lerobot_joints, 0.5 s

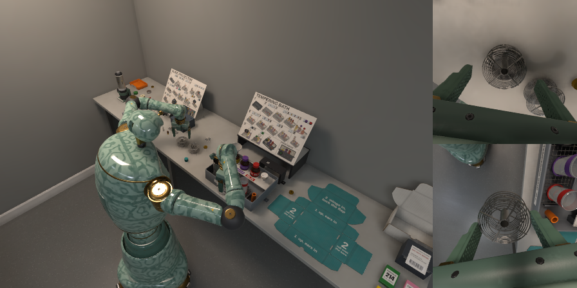R joints 111 60 -79 125 -120 129 82, 400 -249 1032, 0 0 -100, 87 49 0, 76. L joints 108 73 -107 111 117 -96 -66, 451 381 876, 0 0 -100, 73 -69 0, 98. Torso joints 254. Base. Camera -70 -935 2008, 39 65 -65, 86 -52 0
{"right_j1.pos": 111.5, "right_j2.pos": 59.9, "right_j3.pos": -79.2, "right_j4.pos": 125.3, "right_j5.pos": -120.3, "right_j6.pos": 128.9, "right_j7.pos": 82.0, "right_grip.pos": 69, "left_j1.pos": 107.8, "left_j2.pos": 72.8, "left_j3.pos": -106.5, "left_j4.pos": 111.0, "left_j5.pos": 116.8, "left_j6.pos": -95.6, "left_j7.pos": -66.2, "left_grip.pos": 89, "t1.pos": 253.8, "forward.pos": 0.0, "left.pos": 0.0, "turn_left.pos": 0.0}

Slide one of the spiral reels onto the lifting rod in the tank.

{"right_j1.pos": 111.5, "right_j2.pos": 59.9, "right_j3.pos": -79.2, "right_j4.pos": 125.3, "right_j5.pos": -120.3, "right_j6.pos": 128.9, "right_j7.pos": 82.0, "right_grip.pos": 64, "left_j1.pos": 103.3, "left_j2.pos": 72.2, "left_j3.pos": -107.0, "left_j4.pos": 109.8, "left_j5.pos": 111.9, "left_j6.pos": -90.2, "left_j7.pos": -68.4, "left_grip.pos": 89, "t1.pos": 253.8, "forward.pos": 0.0, "left.pos": 0.1, "turn_left.pos": 0.0}
